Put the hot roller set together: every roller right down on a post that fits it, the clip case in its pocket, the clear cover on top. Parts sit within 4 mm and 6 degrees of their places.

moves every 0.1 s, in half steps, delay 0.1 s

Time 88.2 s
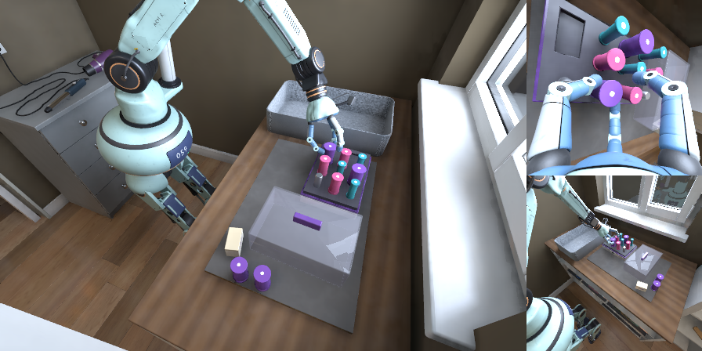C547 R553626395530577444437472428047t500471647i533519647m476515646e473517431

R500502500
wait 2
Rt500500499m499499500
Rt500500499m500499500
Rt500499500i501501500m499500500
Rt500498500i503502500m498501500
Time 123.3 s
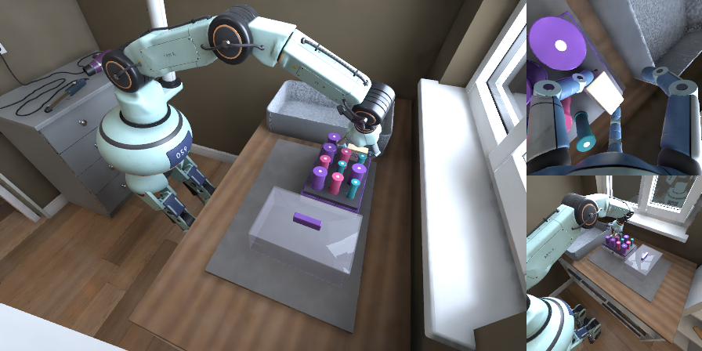C547 R578630404523586545596473501076t500458646i545526647m463523647e486549406

hold
hold
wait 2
R499494498
R499486498
R500482500
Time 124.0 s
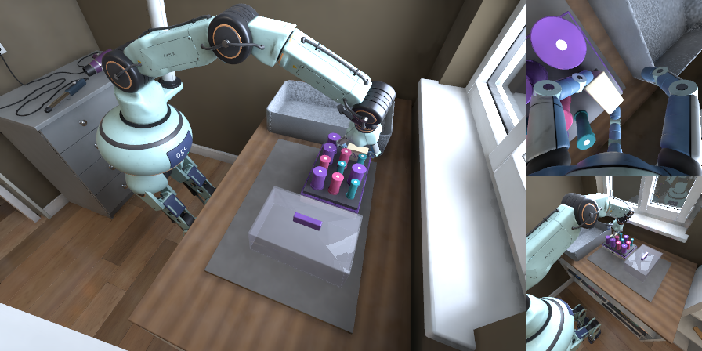C547 R578629403523586545596473501076t500457646i545526647m463523647e486549405

R500484500
hold
hold
hold
R500500500502500499500
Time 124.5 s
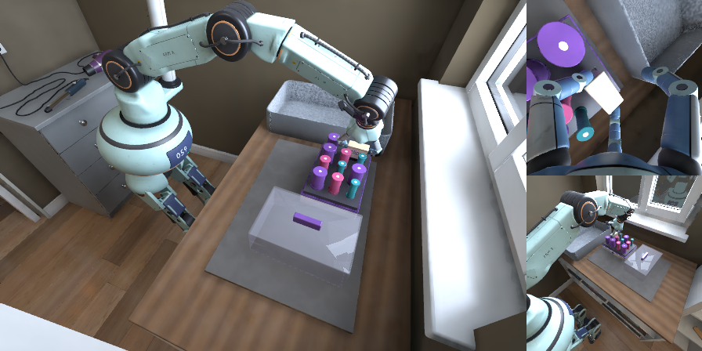C547 R578627403523586545596473501076t500457646i545526647m463523647e486548406

R500500500506500498500
R499502498508500497500
R499502498507500495500
R497502499505500496500
R498502501505498496500
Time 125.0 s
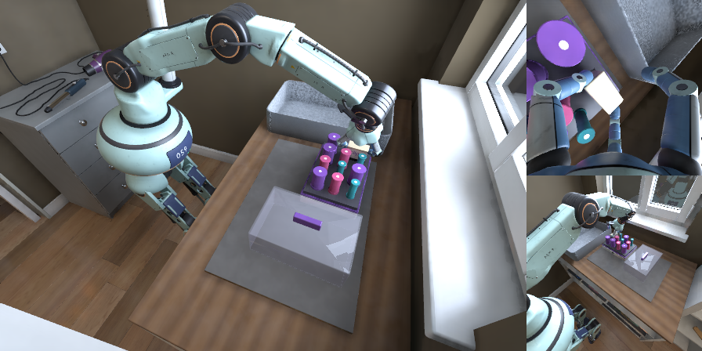C547 R578627403526583550596471500076t500457646i545526647m463523647e485548404

R500504500508498497500
R499506498506500498500
R499510498504500499500
R500510500
R500512500
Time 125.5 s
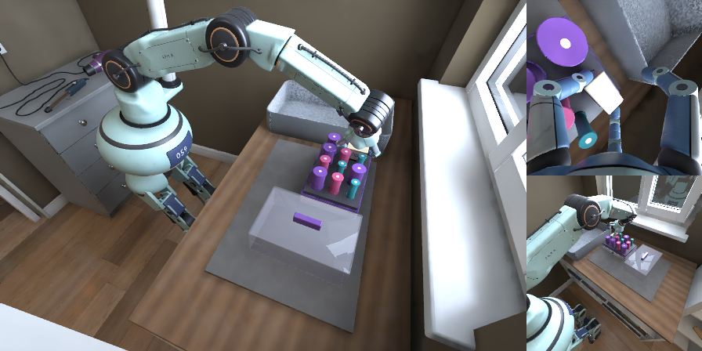C547 R578629403527580553595469499076t500457646i545526647m463523647e486551403

R500510500
R498512501t500499500m500498500
R499496498m500496499
Rt500498500m500495499
Rm502494499
